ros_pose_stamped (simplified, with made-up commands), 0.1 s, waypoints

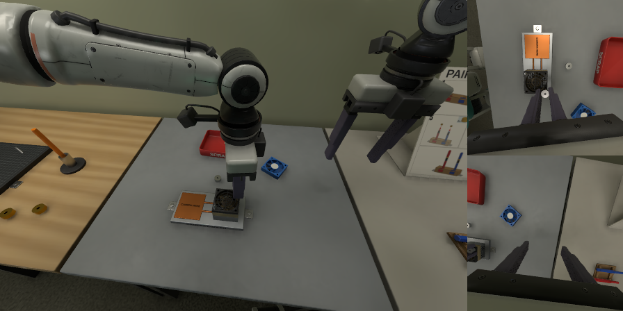R 408 -292 147, 0 0 -100, -18 -98 0, 84. L 383 -34 75, 0 -1 -100, 100 -3 0, 19. Base. Head -4 46. Camera 150 -6 430, 69 -5 -72, -7 -100 0
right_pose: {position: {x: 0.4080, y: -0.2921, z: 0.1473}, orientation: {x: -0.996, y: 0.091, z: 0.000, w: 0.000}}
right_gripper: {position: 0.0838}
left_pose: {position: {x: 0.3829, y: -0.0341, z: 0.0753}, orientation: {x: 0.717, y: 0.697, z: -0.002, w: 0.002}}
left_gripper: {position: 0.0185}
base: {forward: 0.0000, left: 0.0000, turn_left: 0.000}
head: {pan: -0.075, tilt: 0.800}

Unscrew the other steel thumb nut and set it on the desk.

right_pose: {position: {x: 0.4078, y: -0.2915, z: 0.1469}, orientation: {x: -0.996, y: 0.089, z: 0.000, w: 0.001}}
left_pose: {position: {x: 0.3832, y: -0.0336, z: 0.0751}, orientation: {x: 0.451, y: 0.892, z: -0.001, w: 0.003}}
left_gripper: {position: 0.0000}
base: {forward: 0.0005, left: 0.0003, turn_left: 0.001}
head: {pan: -0.070, tilt: 0.800}
